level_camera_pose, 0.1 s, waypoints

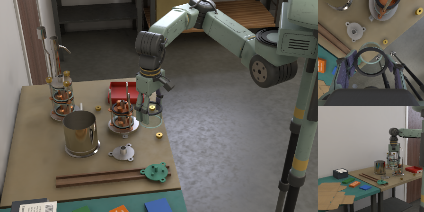R -28 868 1224, 0 100 0, 59 0 81, 74. Base. Camera 1026, 0 57 82, 100 0 0
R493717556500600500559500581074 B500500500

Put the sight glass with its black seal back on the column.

R485702563500600500563500578068
